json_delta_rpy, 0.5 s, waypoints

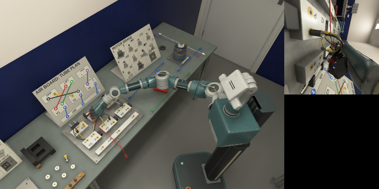R 802 -279 903, 79 -18 -59, 26 96 6, 2, tips 17 33 108, 19 55 108, 6 45 63, -10 43 55, -22 42 51. Base. Camera 558 528 2100, -7 -61 -79, -99 12 0

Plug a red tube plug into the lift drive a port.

{"arm": {"position": {"x": 4.5, "y": 0.6, "z": -12.8}, "rotation": {"roll": 6.6, "pitch": 1.6, "yaw": 0.1}, "grip": 0.00, "thumb": {"thumb_x": 1.4, "thumb_y": 9.8, "thumb_z": -4.9}, "index": {"index_x": 1.0, "index_y": -6.7, "index_z": -3.0}, "ring": {"ring_x": -0.3, "ring_y": -0.5, "ring_z": 0.6}, "little": {"little_x": 0.4, "little_y": 0.0, "little_z": 0.0}}, "base": {"forward": 0.1, "left": 0.1, "turn_left": 0.0}}
